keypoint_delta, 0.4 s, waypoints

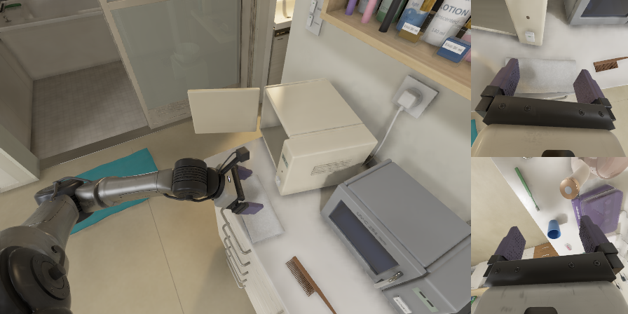R 484 350 -323, 0 100 0, 97 0 23, 94. L 37 530 308, 79 59 17, 21 0 -98, 94. Base. Head 49 52. Camera 644, 0 78 62, 100 0 0

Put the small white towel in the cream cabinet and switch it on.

R500500500 L514577505492513500490512499 B500500500
